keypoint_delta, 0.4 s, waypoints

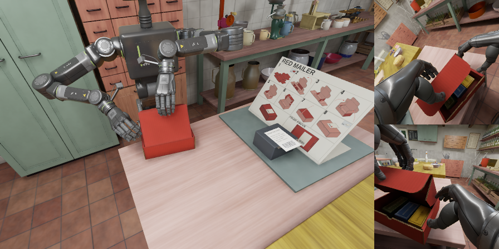R -229 515 613, 66 74 -8, 27 -34 -90, 64, tips 15 7 124, 21 85 125, 4 88 125, -12 91 122, -28 92 108. L -112 429 647, 0 100 -2, 9 2 100, 51, tips 15 -13 124, 21 -80 125, 4 -80 125, -13 -80 122, -28 -82 109. Base. Camera 1430, -3 62 78, 100 4 0

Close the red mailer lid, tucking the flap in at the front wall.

R505507498500499507498501495t500500500i500503500m500501500r500500500l500500500 L501507504497501496498501505t500499500i501500501m500500500r500500500l500500500 B500500500
